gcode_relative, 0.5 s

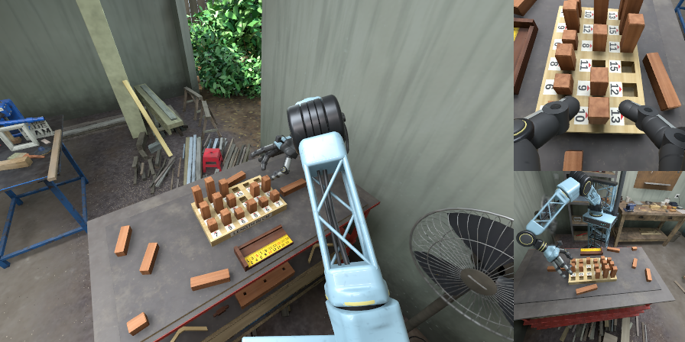R 796 133 160, -34 61 -71, 87 49 1, 48, tips 0 -36 175, 30 111 168, 0 34 178, -30 109 169. Base. Camera 26 202 823, 76 -1 -65, -2 -100 0

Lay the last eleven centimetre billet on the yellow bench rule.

G91 G1 X-63.4 Y92.5 Z80.9 A-17.8 B10.1 C-18.4 S50.7
M100 (index) 0.0 7.0 -5.9
M100 (ring) 0.0 10.7 -8.5
M100 (base) -0.1 0.0 0.0
